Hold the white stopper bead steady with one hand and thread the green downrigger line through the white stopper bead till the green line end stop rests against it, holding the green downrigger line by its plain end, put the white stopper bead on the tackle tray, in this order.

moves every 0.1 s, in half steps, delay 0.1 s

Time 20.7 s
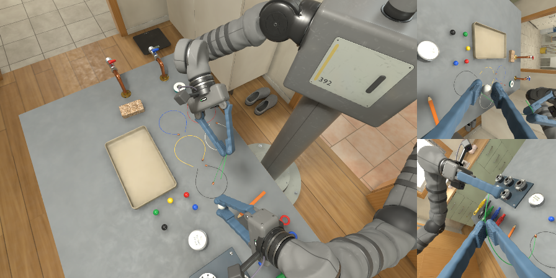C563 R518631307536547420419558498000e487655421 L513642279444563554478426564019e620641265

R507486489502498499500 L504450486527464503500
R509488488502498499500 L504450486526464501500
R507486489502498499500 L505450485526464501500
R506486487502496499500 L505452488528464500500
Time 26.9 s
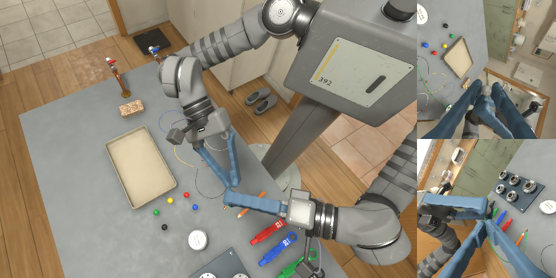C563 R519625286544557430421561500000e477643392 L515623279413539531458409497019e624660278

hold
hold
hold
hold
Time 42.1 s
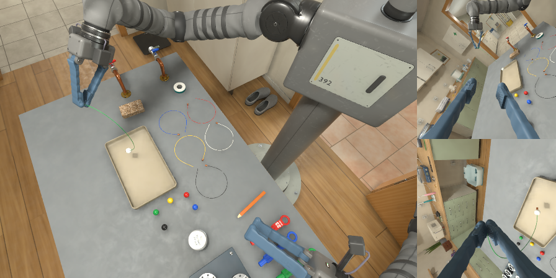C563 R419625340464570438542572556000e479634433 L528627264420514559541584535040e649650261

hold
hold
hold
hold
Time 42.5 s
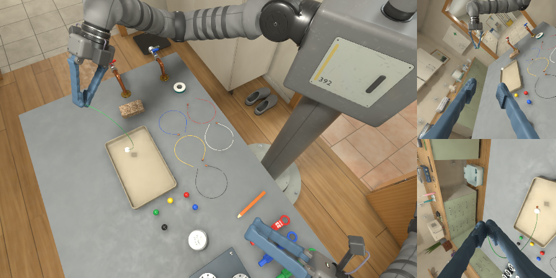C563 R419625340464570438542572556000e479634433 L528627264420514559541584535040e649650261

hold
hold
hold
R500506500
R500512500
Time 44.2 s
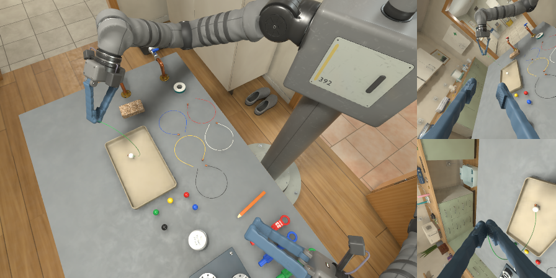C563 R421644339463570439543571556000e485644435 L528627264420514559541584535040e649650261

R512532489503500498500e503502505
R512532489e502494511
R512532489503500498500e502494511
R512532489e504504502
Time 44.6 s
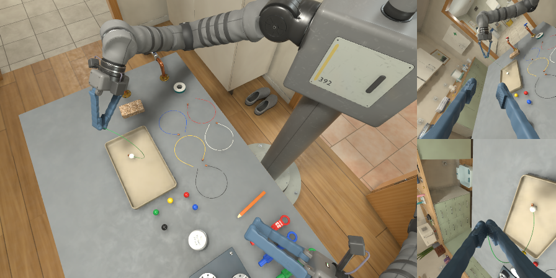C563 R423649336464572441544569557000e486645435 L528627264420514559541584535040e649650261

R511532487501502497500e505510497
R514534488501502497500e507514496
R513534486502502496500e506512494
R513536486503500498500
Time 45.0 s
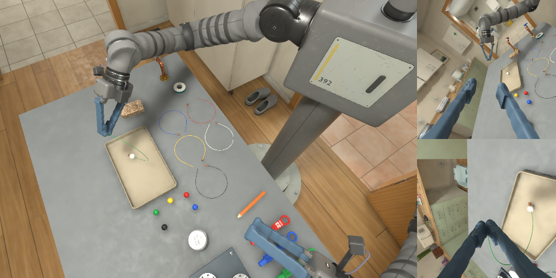C563 R425655334465573442545568558000e487646435 L528627264420514559541584535040e649650261

R514538480503500498500e499502498
R519542477503500498500e497492502
R521546472505500497500
R523550468504502495500
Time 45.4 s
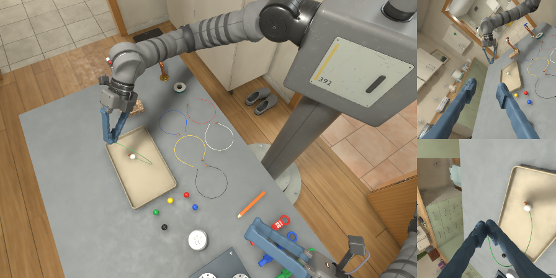C563 R428662331466575443547566559000e487647435 L528627264420514559541584535040e649650261

R524552465506502494500e493502483
R524554465506502494500e489494485
R520554467507500496500e488494484
R519556468504500495500e492498482
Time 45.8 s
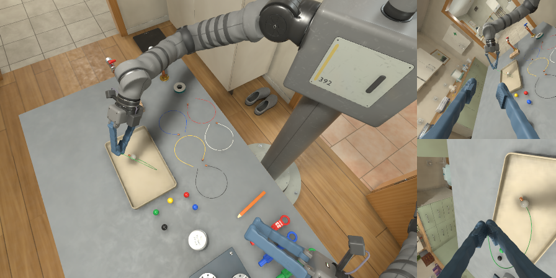C563 R432672325467578447549562561000e485646432 L528627264420514559541584535040e648650261

R516558472504502495500e492498482
R511560475506502494500
R509560479506502494500
R507556480506500494500
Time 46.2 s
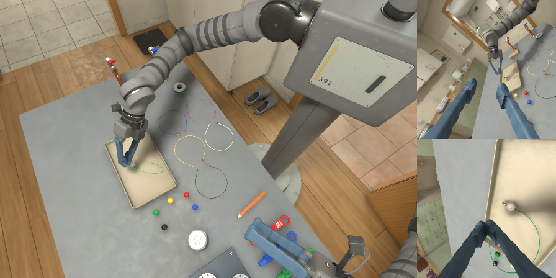C563 R435682319469581450552558563000e484646429 L528627264420514559541584535040e648650261

R507544484e501512478
R505530488503500498500e497502488
R501518495e497498495
hold
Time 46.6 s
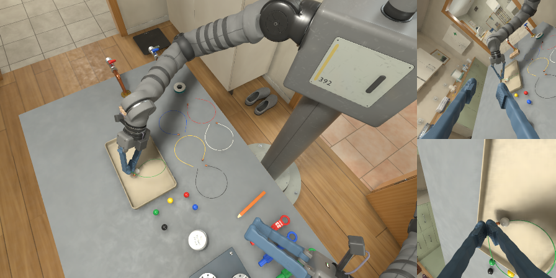C563 R436691316472583452553555564000e484649425 L528627264420514559541584535040e648650261

hold
hold
hold
hold
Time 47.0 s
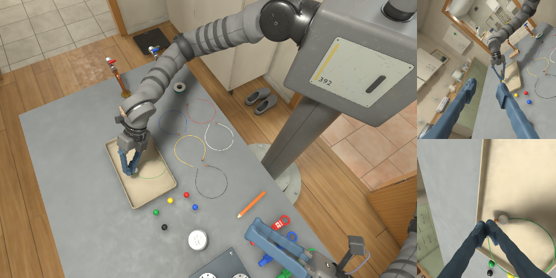C563 R436692316472583453553555564000e484648424 L528627264420514559541584535040e649650261

hold
hold
hold
hold
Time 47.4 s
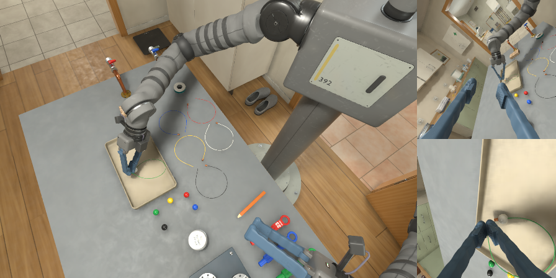C563 R436692316472583453553555564000e484648424 L528627264420514559541584535040e649650261

hold
hold
hold
hold
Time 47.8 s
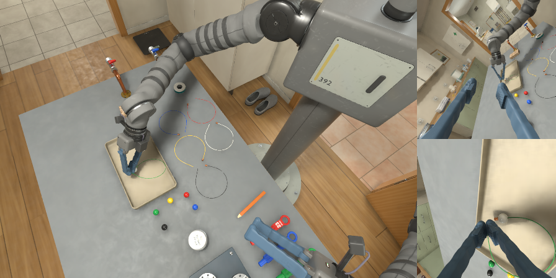C563 R436692316472583453553555564000e484648424 L528627264420514559541584535040e649650261

hold
hold
R500500500500500500518
hold
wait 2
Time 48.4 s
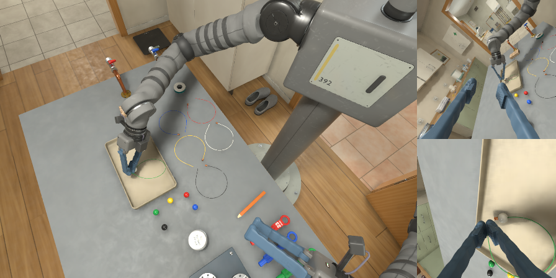C563 R436692316472583453553555564000e484648424 L528627264420514559541584535040e649650261

hold
hold
hold
R495496503
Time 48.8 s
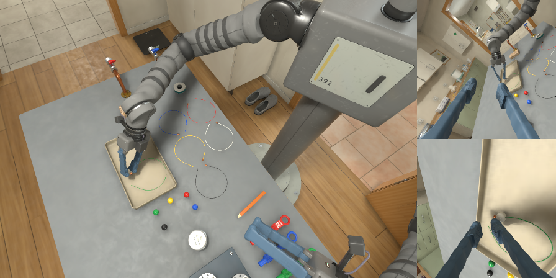C563 R436692316472583453553555564018e484648424 L528627264420514559541584535040e649650261

R486492508
R478480513
R474470515
R481452516
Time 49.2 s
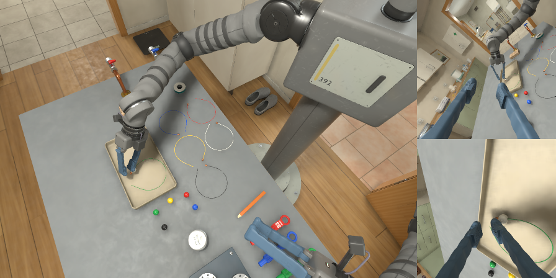C563 R434690317472583453553555564018e483647425 L528627264420514559541584535040e649650261

R492438514500500500532
R504422514
R510416517
R515408526
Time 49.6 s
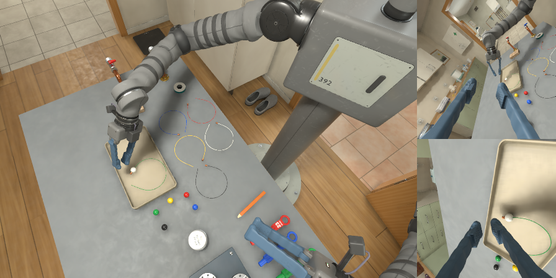C563 R432680320471583453553555564018e480641427 L528627264420514559541584535040e649650261

R519408533
R521422532
R517442525
R508466514
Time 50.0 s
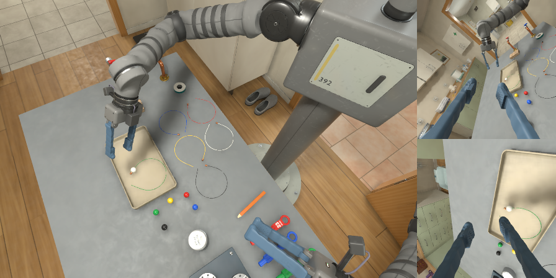C563 R435664325471583453553555564050e478631433 L528627264420514559541584535040e648650261

hold
hold
hold
hold
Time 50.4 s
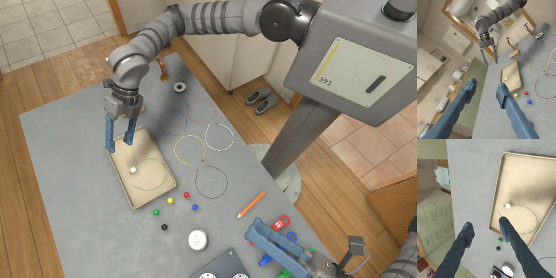C563 R436659327472583453553555564050e477629434 L528627264420514559541584535040e649650261

hold
hold
hold
hold
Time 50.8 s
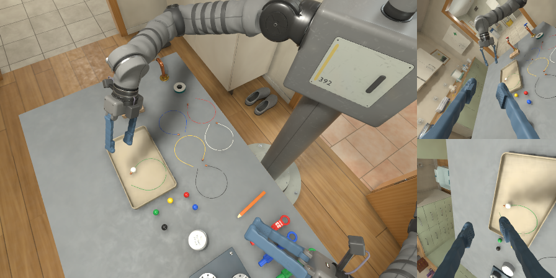C563 R436659327472583453553555564050e477629434 L528627264420514559541584535040e649650261

hold
hold
hold
hold
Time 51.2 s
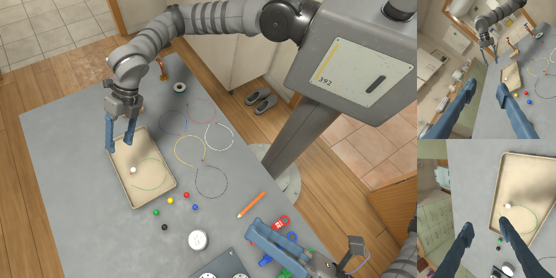C563 R436659327472583453553555564050e477629434 L528627264420514559541584535040e649650261

done
